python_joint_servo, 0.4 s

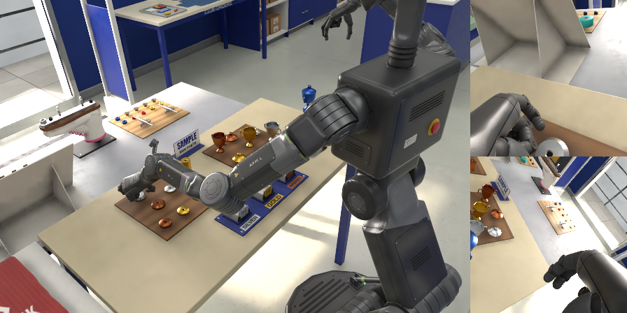R joints 74 57 -38 74 90 -92 -32, 519 -397 376, 1 0 -100, 71 71 0, 69, tips 15 5 124, 23 89 126, 7 88 126, -10 40 66, -21 39 60. L joints 32 43 -26 59 23 -48 74, 583 527 28, 33 -19 -93, -50 -87 0, 34, tips 15 -13 110, 15 -81 111, 6 -44 74, -10 -40 66, -21 -39 60. Torso joints 386. Base. Camera -517 865 926, 67 -47 -58, -60 -80 -6
right.servo_j([1.299, 0.996, -0.672, 1.294, 1.572, -1.610, -0.550])
right.gripper.move(0.069)
right.move_thumb(0.015, 0.005, 0.124)
right.move_index(0.023, 0.089, 0.126)
right.move_middle(0.007, 0.088, 0.126)
right.move_ring(-0.010, 0.040, 0.066)
right.move_little(-0.021, 0.039, 0.060)
left.servo_j([0.564, 0.755, -0.446, 1.037, 0.404, -0.833, 1.298])
left.gripper.move(0.034)
left.move_thumb(0.015, -0.013, 0.110)
left.move_index(0.015, -0.081, 0.111)
left.move_middle(0.006, -0.044, 0.074)
left.move_ring(-0.010, -0.040, 0.066)
left.move_little(-0.021, -0.039, 0.060)
torso.move(0.386)
base.move(0.000, 0.000, 0.000)

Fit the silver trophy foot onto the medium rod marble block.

right.move_thumb(0.015, 0.004, 0.124)
right.move_index(0.024, 0.089, 0.126)
right.move_middle(0.007, 0.088, 0.125)
left.servo_j([0.564, 0.738, -0.449, 1.001, 0.395, -0.802, 1.295])
left.move_index(0.015, -0.081, 0.112)
left.move_middle(0.006, -0.044, 0.075)
left.move_ring(-0.011, -0.040, 0.066)
left.move_little(-0.021, -0.038, 0.060)
